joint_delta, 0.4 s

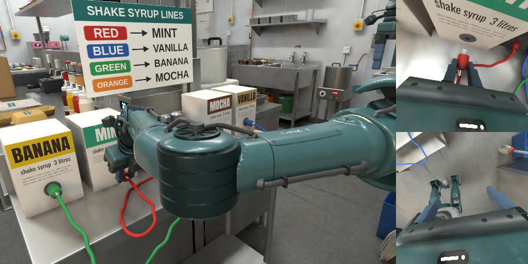R joints 143 63 -96 116 -48 115 -119, 288 -271 305, 0 0 -100, 0 -100 0, 110. L joints 103 83 -108 93 79 -56 25, 511 520 54, 51 8 -86, 19 -98 2, 24. Torso joints 374. Base. Camera -103 660 390, 80 -49 -34, -52 -85 -2

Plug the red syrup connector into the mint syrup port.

L540470456466518505496476 B500500500
